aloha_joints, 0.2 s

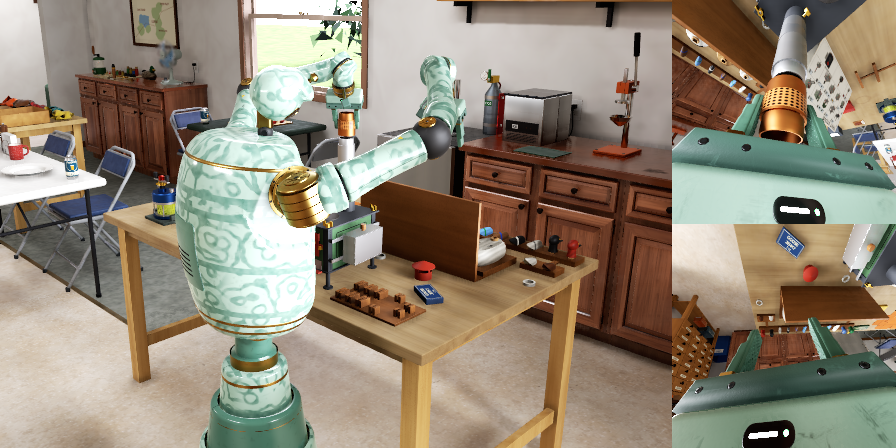R joints 115 11 -77 67 128 -110 59, 565 -8 504, 34 25 -91, -58 81 0, 66. L joints 145 59 -117 97 -136 129 -142, 474 429 486, 25 35 -90, -82 58 0, 55. Torso joints 380. Base. Camera -489 -1577 872, 40 86 -31, 91 -42 0
[2.525, 1.026, -2.036, 1.693, -2.377, 2.244, -2.474, 0.50, 2.013, 0.197, -1.336, 1.175, 2.237, -1.922, 1.032, 0.60, 0.380, 0.000, 0.000, 0.000]

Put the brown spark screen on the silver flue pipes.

[2.511, 1.040, -2.031, 1.720, -2.378, 2.235, -2.449, 0.41, 2.013, 0.197, -1.336, 1.175, 2.236, -1.921, 1.032, 0.60, 0.380, 0.000, 0.000, 0.000]
